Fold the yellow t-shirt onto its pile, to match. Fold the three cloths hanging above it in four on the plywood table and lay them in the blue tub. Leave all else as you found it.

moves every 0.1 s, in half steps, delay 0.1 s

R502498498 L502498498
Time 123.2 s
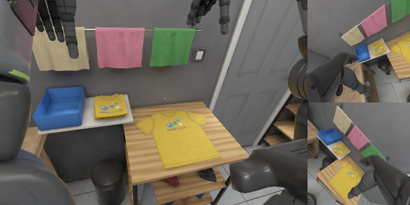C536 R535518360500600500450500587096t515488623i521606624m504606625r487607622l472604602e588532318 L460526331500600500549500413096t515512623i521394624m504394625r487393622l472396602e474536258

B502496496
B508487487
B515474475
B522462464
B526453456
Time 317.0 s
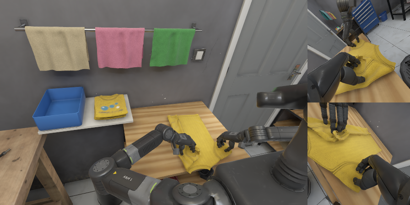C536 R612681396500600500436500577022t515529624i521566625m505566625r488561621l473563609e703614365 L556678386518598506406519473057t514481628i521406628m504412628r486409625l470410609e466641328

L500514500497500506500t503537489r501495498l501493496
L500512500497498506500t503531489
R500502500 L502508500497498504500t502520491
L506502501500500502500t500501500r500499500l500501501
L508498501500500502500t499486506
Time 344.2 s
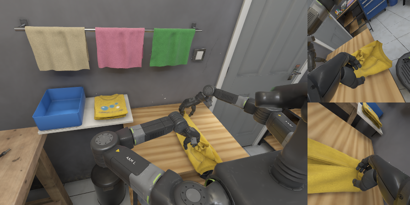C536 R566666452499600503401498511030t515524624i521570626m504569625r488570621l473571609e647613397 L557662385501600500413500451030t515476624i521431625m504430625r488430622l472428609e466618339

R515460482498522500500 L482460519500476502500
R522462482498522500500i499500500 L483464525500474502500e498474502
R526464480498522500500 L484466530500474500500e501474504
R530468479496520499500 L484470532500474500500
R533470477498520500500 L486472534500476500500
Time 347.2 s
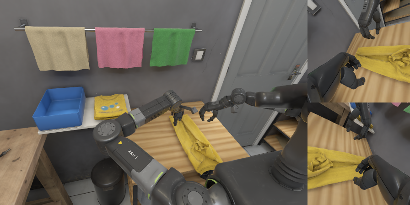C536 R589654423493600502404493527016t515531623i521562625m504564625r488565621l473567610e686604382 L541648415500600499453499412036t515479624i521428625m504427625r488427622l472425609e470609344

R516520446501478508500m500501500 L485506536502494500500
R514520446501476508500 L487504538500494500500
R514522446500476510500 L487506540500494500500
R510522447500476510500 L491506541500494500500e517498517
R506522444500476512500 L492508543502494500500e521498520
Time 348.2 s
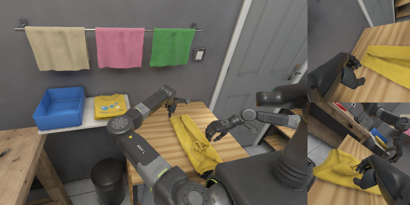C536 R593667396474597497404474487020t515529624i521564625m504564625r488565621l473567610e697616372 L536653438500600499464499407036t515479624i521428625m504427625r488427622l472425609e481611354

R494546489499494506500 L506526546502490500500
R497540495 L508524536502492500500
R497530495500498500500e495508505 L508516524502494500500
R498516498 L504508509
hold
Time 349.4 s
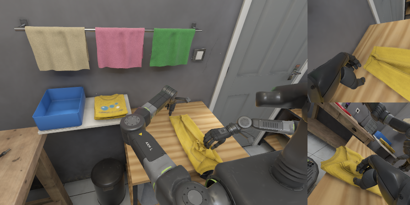C536 R592678394471596495406471483020t515529624i521564625m504564625r488565621l473567610e696620373 L538660448500600500470500405036t515479624i521428625m504427625r488427622l472425609e488614359

hold
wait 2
R498502498
R498504498
R498504498
hold
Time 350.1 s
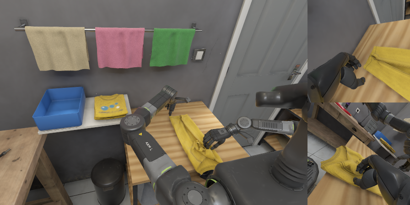C536 R591679394471596495406471483020t515529624i521564625m504564625r488565621l473567610e695620373 L538660448500600500470500405036t515479624i521428625m504427625r488427622l472425609e488614359

hold
hold
R498500498i501500501
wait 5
Rt500494500i500506499m500505500r500505500l500505500
R496500497500500498500t500487500i499513499m500511500r500511500l500510500
R492498497501500494500t500479499i499521498m500514500r500511501l500512500
R491498496501500492500t500472499i499520500m500515501r500513501l500517500
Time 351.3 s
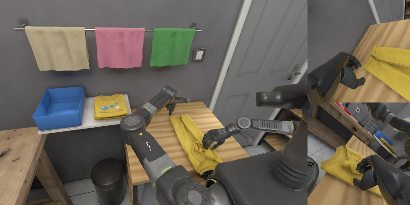C536 R591679394473596495405473483038t515522624i521577625m504574625r488574621l473577610e695620374 L538660448500600500470500405036t515479624i521428625m504427625r488427622l472425609e488614359

R491500496501500492500t500467497i500516500m500517500r500515501l500514499
R492500497501500492500t500465496i500511501m500519500r500516500l500513497
R494502497501500492500t501465493i500513501m500519500r500521499l500510496
R494504497501500492500t502471491i500511500m500516500r500519499l499513494
R494500497501500494500t502483492l499510495
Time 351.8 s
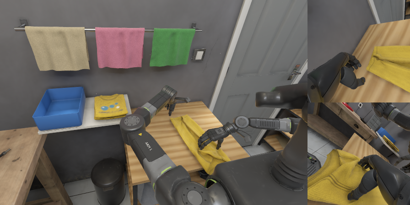C536 R589678394480598496404480482096t516477619i521601625m504602626r488602622l472598606e692618377 L538660448500600500470500405036t515479624i521428625m504427625r488427622l472425609e488614359

R492496497501500496500t501492495i500504499
R491496496503500496500t500497498r500501500
R491498496t499512506i500502499l500502499 L498496498
R491500496501500496500t499517508
R491500496t499515507
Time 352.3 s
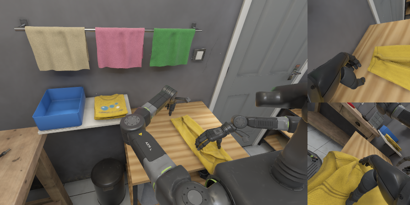C536 R587679393484599497403484482096t516479620i521603625m504606625r488607622l472604603e690617379 L538659448500600500470500405036t515479624i521428625m504427625r488427622l472425609e488613359

R491500496501500496500t499509504
R492500497t499506502
R491500496500500498500
R491498496500500498500t500504501
R492498497
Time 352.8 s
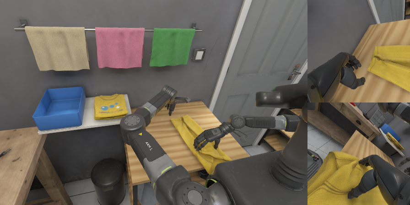C536 R585679393487599497402486482096t515488623i521602625m504606625r488607622l472604602e687616381 L538659448500600500470500405036t515479624i521428625m504427625r488427622l472425609e488613359

R492498497502500498500t500503501
R492500497
R491500496500500498500
R491498496t500501500
R491498496500500498500
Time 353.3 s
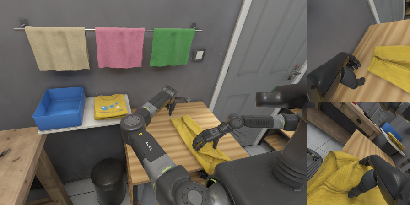C536 R584679393488599498402488482096t515489623i521602625m504606625r488607622l472604602e685616382 L538659448500600500470500405036t515479624i521428625m504427625r488427622l472425609e488613359

R492500497
R493500495500500498500t501500500
R492498497
R492498497500498498500
R492500497
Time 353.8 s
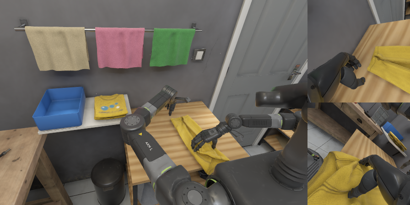C536 R582679392490599498402490482096t515489623i521602625m504606625r488607622l472604602e684616383 L538659448500600500470500405036t515479624i521428625m504427625r488427622l472425609e488613359

R492500497t500501500
R492498497
Rt500502500
R498500498t500503500
hold
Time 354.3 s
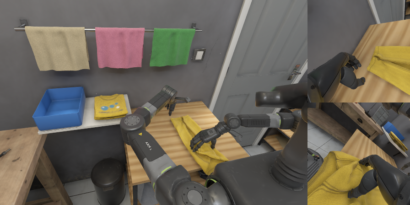C536 R581679392490600498402490482096t516490623i521602625m504606625r488607622l472604602e682616384 L538659448500600500470500405036t515479624i521428625m504427625r488427622l472425609e488613359

Rt500502500
Rt500502501
R498500498
hold
Rt499502500
Rt499501500
hold
Rt499502500
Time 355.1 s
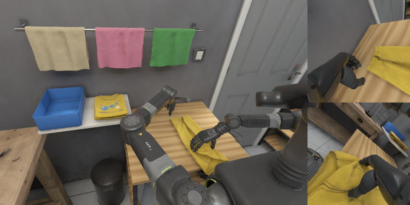C536 R581679392491600498402490482096t515491623i521602625m504606625r488607622l472604602e682616384 L538660448500600500470500405036t515479624i521428625m504427625r488427622l472425609e488613359

hold
Rt499505502i500501500m500499500r500499500l500499500
R498490498500502498500t500512502i500496500m500493500r500493500l500495503
R498476498t500511502i500490500m500488500r500488500l500492504
R498456500502504498500t500506500i500489500m500488500r500488500
R502440500502506498500t500503500i500497500m500490500r500490500l500493503
R505434505501512496500t500503500i500497500m500495500r500495500l500495502
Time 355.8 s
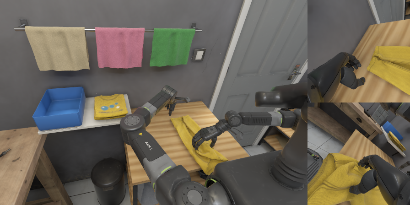C536 R581672393492600499402492485076t515501625i521591626m504592625r488593622l472595607e683612384 L538660448500600500470500405036t515479624i521428625m504427625r488427622l472425609e488613359

R510434510501518494500t500507500i500497500m500499500r500495500l500494502
R515438519501524494500t500499500i500502500m500499500r500499500l500497501e512460492
R520446524501530494500t500499500i500501500r500499500e514462488
R521456528499532496500t500508500i500495500m500496500l500498501e517470487
R523464531499534496500t500501500i500498500m500499500l500501500
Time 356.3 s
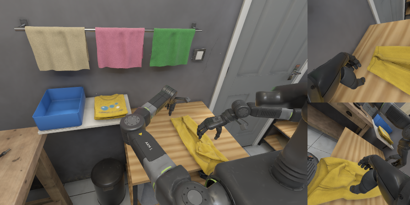C536 R586657398497600501400497507069t515505625i521590626m504589625r488589622l472590609e687603382 L538659448500600500470500405036t515479624i521428625m504427625r488427622l472425609e488613359

R525470531499534496500t500503500m500499500
R525474531501534496500t500496500i501501500m500501500
R520480526501528496500
R515486519500522498500
R508492512500512498500
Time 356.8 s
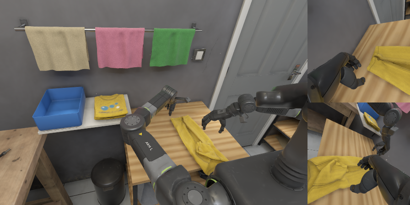C536 R591652405500600500405500532068t515505625i521589626m504589625r488589622l472592608e690600379 L538660448500600500470500405036t515479624i521428625m504427625r488427622l472425609e488613359

hold
R498498498500500500500
hold
R498498498
hold
R498498502t500502500i500498500m500496500r500496500l501495501 Lt500501500i500499500m500499500r500499500l500499500
R494498513500502500500t500507500i500493500m500490500r500491500l501489501 L498498500
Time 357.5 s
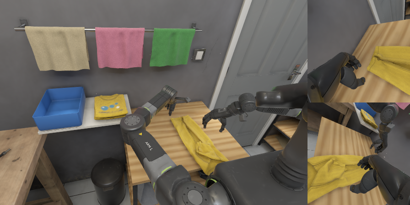C536 R592652406500600500406500535069t515505625i521589626m504589625r488589622l472592608e690600379 L538659448500600500470500405036t515479624i521428625m504427625r488427622l472425609e488613359

R491498529500506500500t500510500i500490500m500488500r500488500l500487500 L500500500500498498500
R486500546498508500500t500509500i500490500m500489500r500489500l500490500 L502502502
R483502560498510502500t500509500m500495500r500495500l500497500 L502504502498498498500
R480504564498510502500t500502500i500494500m500496500r500496500l500498500e469500523 L501504504498496498500
R480506564498510502500t500503500r500498500e467498523 L502504502498496498500
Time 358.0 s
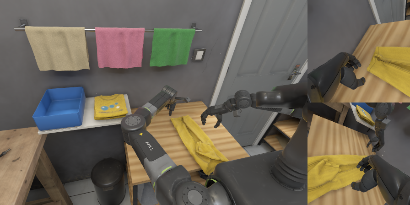C536 R589652416500600499408500540045t515516625i521577626m504575625r488576622l473577609e686600382 L539660449501600499471500404038t515479624i521427625m504427625r488426622l472425609e489614359

R481508562498510502500t500502499i500497499 L502504502501496496500
R481508562498512502500t500508499i499496499m500498500 L502504502501496496500
R481510562498512502500t500502500i499500500m500501500 L501506504498496498500
R478512563498512502500i500501500m500501500 L503506505498496498500
R479512561497512504500m500501500 L505508505501494496500
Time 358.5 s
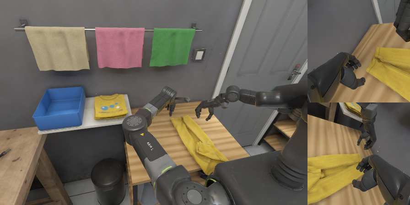C536 R584655434498600495413500550036t515522624i521572625m504573625r488574622l473576609e674602389 L540662451504600498475499403038t515479624i521427625m504427625r488426622l472425609e491615360

R479514561497512504500e453510522 L503508505501494496500
R477514561497510504500 L503508505499494496500
R475516559496510501500 L503508505497494495500
R474518556496512501500 L505508507499494496500
R474520556496512501500 L505510507499494496500
